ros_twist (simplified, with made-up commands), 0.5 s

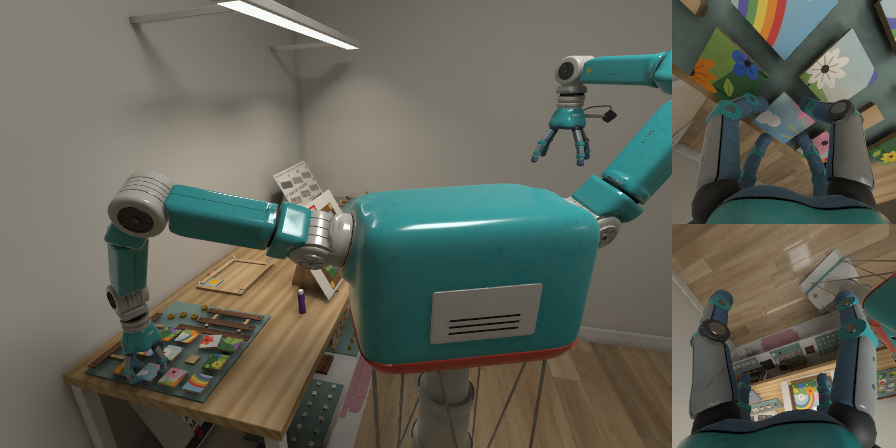R 280 -395 465, 0 0 -100, 0 100 0, 126, tips 0 -73 123, 72 0 123, 0 72 123, -72 0 123. L 123 709 30, -1 0 -100, 93 -38 -1, 49, tips 0 31 123, 31 0 123, 0 -31 123, -31 0 123. Base. Camera -618 287 654, 93 -7 -35, -9 -99 -4

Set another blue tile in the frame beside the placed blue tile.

right_twist: {linear: {x: 0.000, y: 0.000, z: 0.000}, angular: {x: 0.00, y: 0.00, z: 0.00}}
right_gripper: {position: 0.126}
right_thumb: {thumb_x: 0.000, thumb_y: 0.000, thumb_z: 0.000}
right_index: {index_x: 0.000, index_y: 0.000, index_z: 0.000}
right_middle: {middle_x: 0.000, middle_y: 0.000, middle_z: 0.000}
right_ring: {ring_x: 0.000, ring_y: 0.000, ring_z: 0.000}
left_twist: {linear: {x: 0.000, y: 0.000, z: 0.000}, angular: {x: 0.00, y: 0.00, z: 0.00}}
left_gripper: {position: 0.040}
left_thumb: {thumb_x: 0.000, thumb_y: -0.010, thumb_z: 0.000}
left_index: {index_x: -0.008, index_y: 0.000, index_z: 0.000}
left_middle: {middle_x: 0.000, middle_y: 0.010, middle_z: 0.000}
left_ring: {ring_x: 0.010, ring_y: 0.000, ring_z: 0.000}
cmd_vel: {linear: {x: 0.000, y: 0.000}, angular: {z: 0.000}}
